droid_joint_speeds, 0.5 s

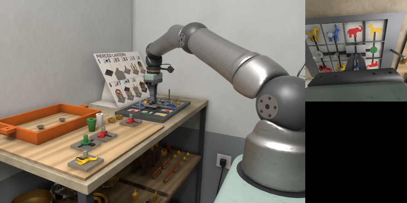R joints 38 64 -5 41 5 76 -45, 591 -456 63, 0 0 -100, -7 100 0, 12. Torso joints 477. Base. Camera 52 559 328, 46 -86 -24, -88 -47 1

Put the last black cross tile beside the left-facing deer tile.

[0.00, 0.03, 0.00, 0.04, 0.00, -0.07, 0.00, 1.00, 0.000, 0.000, 0.000, 0.000]
